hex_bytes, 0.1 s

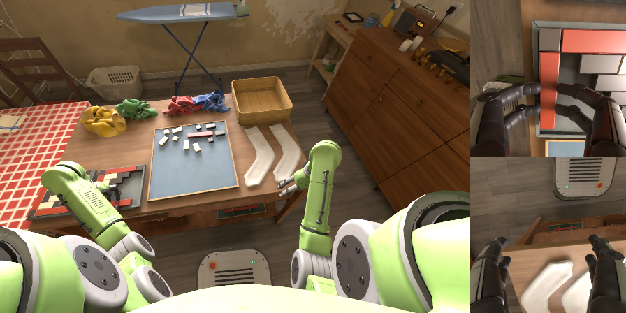R 260 671 278, 0 100 0, -100 0 -8, 126, tips 18 -74 147, 18 74 147, -18 74 147, -18 -74 147. L -498 715 231, 0 100 0, -16 0 99, 20, tips 18 19 130, 18 -17 131, -18 -18 131, -18 19 131. Base. Camera 742, 0 84 55, 100 0 0

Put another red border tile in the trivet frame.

8008008008008008000008008008008008008008008008008008008007FC7FB80D800800800D7980082D8138007B381A8007BA81A800853820800800800
